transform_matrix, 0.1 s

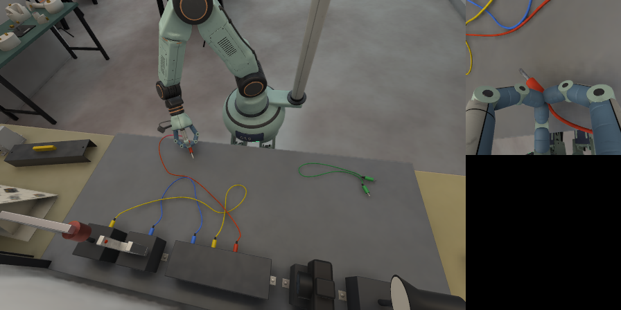R 226 -230 34, 54 29 -79, -69 -38 -61, 2, tips 0 -7 129, 10 3 132, -9 3 131. Base. Camera 683 114 753, -51 -18 -84, -18 98 -9
matrix: 0.482 -0.693 0.536 0.226 -0.876 -0.383 0.293 -0.230 0.002 -0.611 -0.792 0.034; gripper: 0.002; thumb: 0.000 -0.007 0.129; index: 0.010 0.003 0.132; middle: -0.009 0.003 0.131
base: 0.000 0.000 0.000

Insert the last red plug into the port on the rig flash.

matrix: 0.483 -0.693 0.536 0.226 -0.876 -0.383 0.294 -0.230 0.001 -0.611 -0.791 0.051; gripper: 0.000; thumb: 0.000 -0.002 0.126; index: -0.003 -0.002 0.123; middle: 0.004 -0.002 0.122
